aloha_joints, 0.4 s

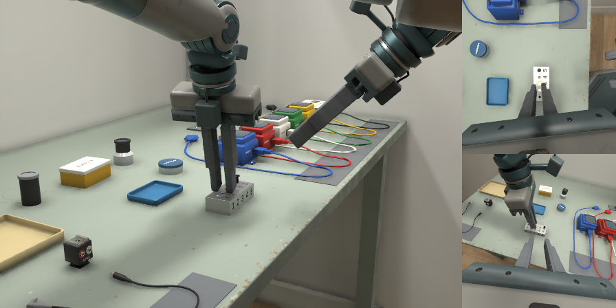R joints 98 13 -107 124 41 -61 85, 547 137 844, 50 50 -71, 70 -71 0, 28. L joints 102 48 -116 110 87 -58 16, 613 241 761, 17 -17 -97, -71 -71 -1, 14. Torso joints 559. Camera -101 579 1041, 86 -42 -28, -44 -90 0
[1.772, 0.845, -2.021, 1.917, 1.516, -1.012, 0.287, 0.11, 1.717, 0.230, -1.861, 2.163, 0.718, -1.063, 1.477, 0.22, 0.559]

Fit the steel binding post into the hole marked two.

[1.827, 0.873, -1.994, 1.943, 1.570, -1.069, 0.269, 0.20, 1.717, 0.229, -1.860, 2.164, 0.718, -1.064, 1.478, 0.22, 0.559]
